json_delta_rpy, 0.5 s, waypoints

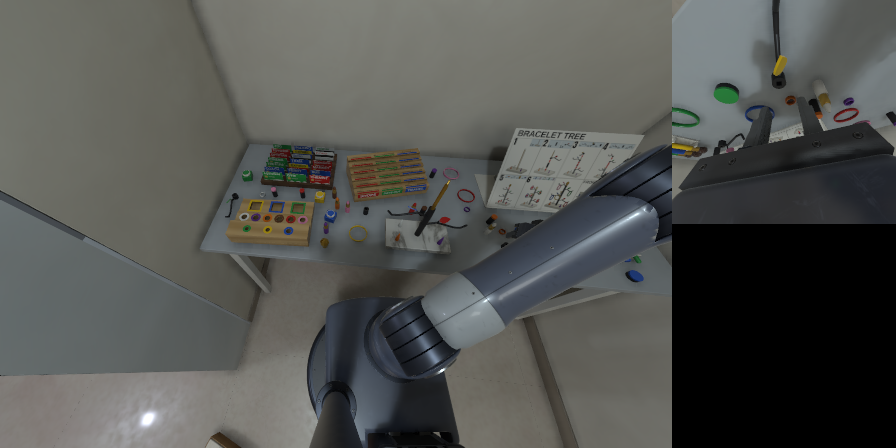R 376 -472 74, 42 -16 -89, 35 94 0, 39. Base. Camera 10 151 742, 54 -1 -84, -1 -100 0

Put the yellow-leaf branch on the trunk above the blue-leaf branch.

{"arm": {"position": {"x": 0.6, "y": 0.1, "z": -52.6}, "rotation": {"roll": -0.1, "pitch": 0.0, "yaw": 0.0}}, "base": {"forward": 0.1, "left": 0.1, "turn_left": 0.0}}
